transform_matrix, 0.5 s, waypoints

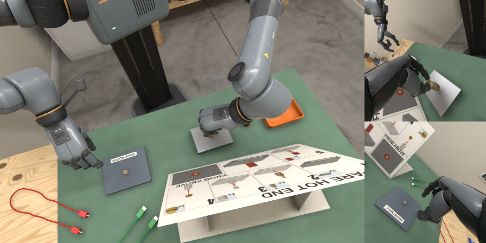R 482 -306 144, 5 -1 -100, 100 -8 5, 24, tips 17 18 123, 26 74 125, 6 44 75, -13 41 67. L 565 21 86, -4 -4 -100, 55 83 -5, 0, tips 16 -35 123, 25 -59 124, 6 -45 63, -14 -43 57. Base. Camera 782 -133 653, -45 14 -88, 50 86 -11
right matrix: 0.085 0.995 0.047 0.482 0.996 -0.085 -0.013 -0.306 -0.009 0.048 -0.999 0.144; gripper: 0.024; thumb: 0.017 0.018 0.123; index: 0.026 0.074 0.125; middle: 0.006 0.044 0.075; ring: -0.013 0.041 0.067
left matrix: -0.835 0.549 -0.037 0.565 0.550 0.834 -0.041 0.021 0.009 -0.055 -0.998 0.086; gripper: 0.000; thumb: 0.016 -0.035 0.123; index: 0.025 -0.059 0.124; middle: 0.006 -0.045 0.063; ring: -0.014 -0.043 0.057
base: 0.000 0.000 0.000

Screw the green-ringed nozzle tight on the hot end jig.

right matrix: 0.086 0.995 0.047 0.482 0.996 -0.085 -0.013 -0.306 -0.009 0.048 -0.999 0.144; thumb: 0.017 0.019 0.123
left matrix: -0.996 0.088 -0.015 0.565 0.088 0.995 -0.050 0.023 0.010 -0.051 -0.999 0.085; gripper: 0.007; thumb: 0.016 -0.030 0.123; index: 0.025 -0.064 0.124; middle: 0.006 -0.044 0.064; ring: -0.014 -0.042 0.057
